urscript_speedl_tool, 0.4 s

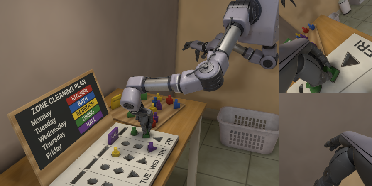R 345 534 1984, -19 73 65, -69 -57 45, 96, tips 15 -12 123, 26 105 124, 5 106 125, -16 106 122, -40 102 103. L 33 681 1213, 2 100 3, -49 3 -87, 8, tips 15 -35 124, 21 -59 125, 5 -57 125, -12 -42 56, -28 -40 51. Base. Camera 745, 0 38 92, 100 0 0

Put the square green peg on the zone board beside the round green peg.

speedl(in_tool([0.000, 0.000, 0.000, 0.00, 0.00, 0.00]), a=5) # right
rq_move(0) # right
set_thumb([0.000, 0.000, 0.000]) # right
set_index([0.000, 0.000, 0.000]) # right
set_middle([0.000, 0.000, 0.000]) # right
set_ring([0.000, 0.000, 0.000]) # right
set_little([0.000, 0.000, 0.000]) # right
speedl(in_tool([0.000, 0.000, 0.011, 0.00, 0.00, 0.00]), a=5) # left
rq_move(224) # left
set_thumb([-0.005, 0.041, 0.013]) # left
set_index([0.003, -0.025, 0.008]) # left
set_middle([0.000, -0.021, 0.008]) # left
set_ring([0.000, 0.000, 0.000]) # left
set_little([0.000, 0.000, 0.000]) # left
set_base([0.000, 0.000, 0.000])
